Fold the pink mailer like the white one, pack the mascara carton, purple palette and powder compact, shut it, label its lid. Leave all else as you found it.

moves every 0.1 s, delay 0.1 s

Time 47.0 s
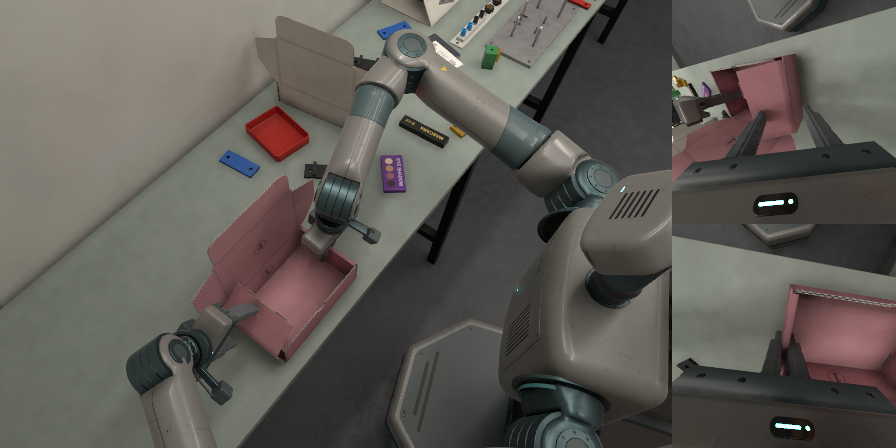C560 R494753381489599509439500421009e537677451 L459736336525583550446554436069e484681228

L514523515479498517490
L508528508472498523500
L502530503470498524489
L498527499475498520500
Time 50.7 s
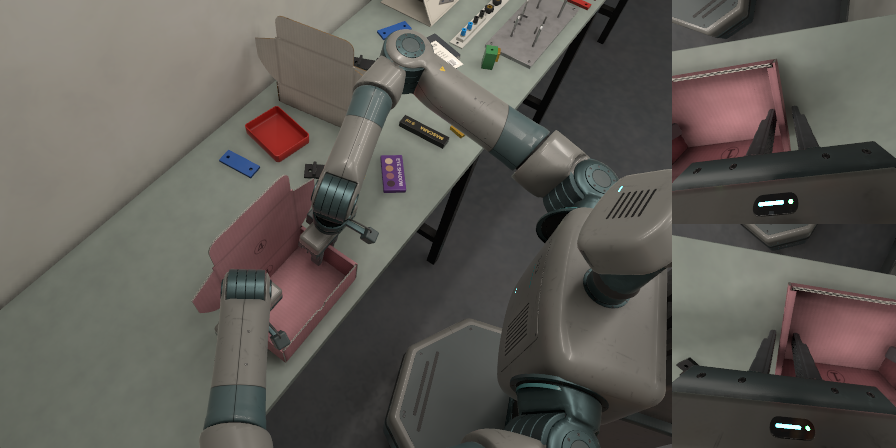C560 R494752381490599509438501421030e538676451 L459752336489599508438500421030e480665248

hold
hold
hold
R502499500
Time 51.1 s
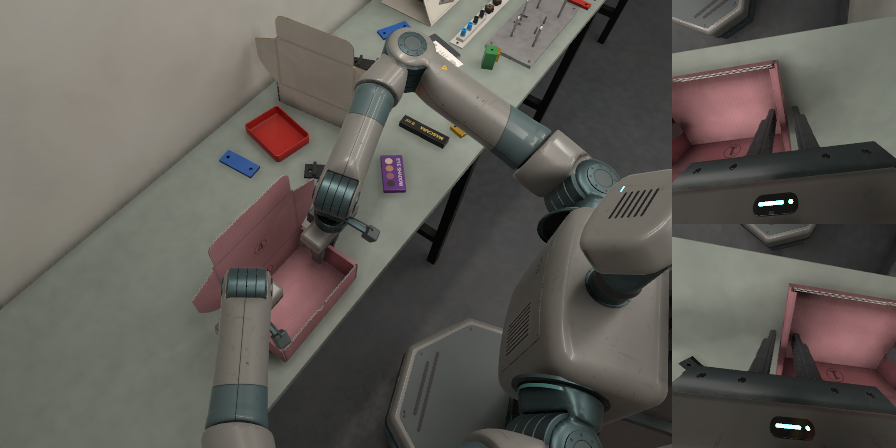C560 R494752381490599509438500421030e538676451 L459752336489599508438500421030e480665248

R502496500 L501496500
R501492500e500493500 L501491500e499494502
R501485500e500486500 L501485500e499487502
R501479500e500480500 L501479500e499480502
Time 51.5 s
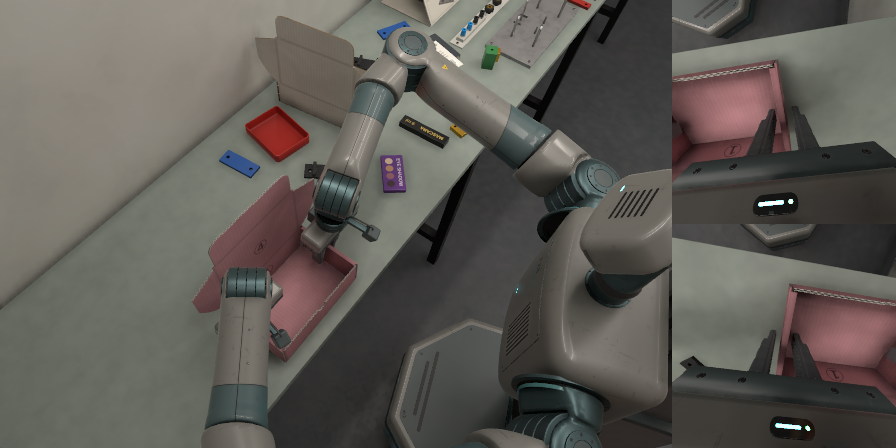C560 R494750381490599509438500421030e538674451 L459750336489599508438500421030e481663248

R501474500e500477500 L501474500e499477502
R501469500e500474500 L501469500e500474501
R501468500e500473500 L501468500e500474501
R501471500e500475500 L501471500e499476501
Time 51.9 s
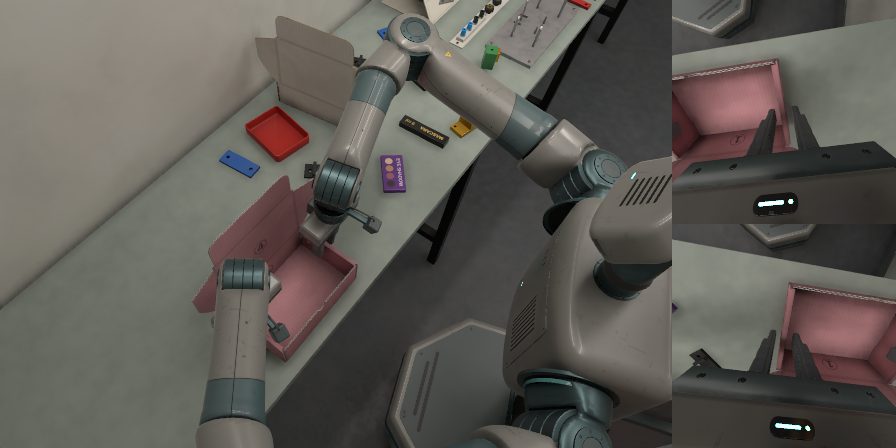C560 R494741381489599509438500421030e538664451 L459741336489599509438500421030e481653248

R501474500e500476500 L501474500e499477502
R501476500e500478500 L501476500e499478502
R501477500e500479500 L501477500e499479502
R501477500e499480500 L501477500e499480502
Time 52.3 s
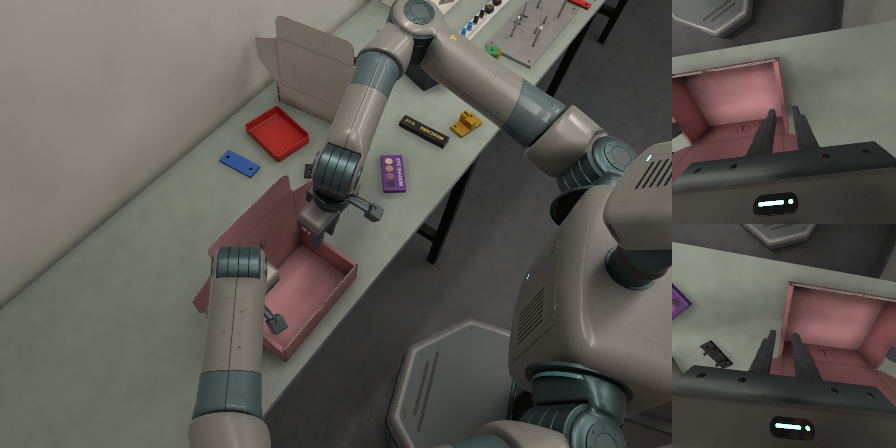C560 R494732381489599509438500421030e538655451 L459731336489599509438500421030e481645248

R501477500e499480500 L501477500e499479502
R501477500e499479500 L501477500e499479502
R501477500e499479500 L501477500e499479502
R501477500e499479500 L501477500e498479502
